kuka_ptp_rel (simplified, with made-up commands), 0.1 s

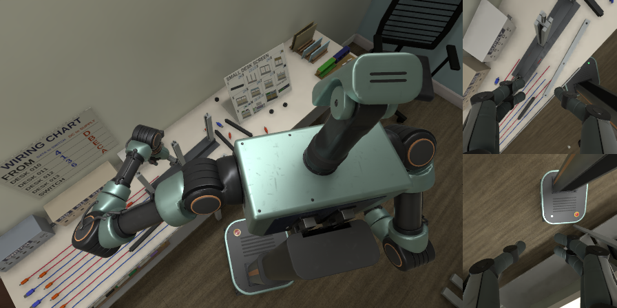R joints -49 9 120 9 -74 -85, 129 -258 133, -5 4 -100, 2 100 4, 45, tips 0 -31 145, 12 30 146, -12 30 146. L joints -20 63 122 55 -82 95, 352 393 310, 7 -1 -100, -39 -92 -2, 46, tips 0 32 145, 12 -31 147, -12 -31 146. Torso joints 928. Base. Camera -125 212 1271, 43 -9 -90, -20 -98 0

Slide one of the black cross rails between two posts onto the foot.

R: PTP_REL {A1 0.08, A2 -0.04, A3 -0.02, A4 -0.03, A5 -0.08, A6 -0.02}
R: GRIP(44.9)
L: PTP_REL {A1 0.17, A2 -0.25, A3 -0.12, A4 -0.09, A5 -0.21, A6 -0.18}
L: GRIP(46.3)
SET_base({forward 0.4, left -1.4, turn_left 0.51})
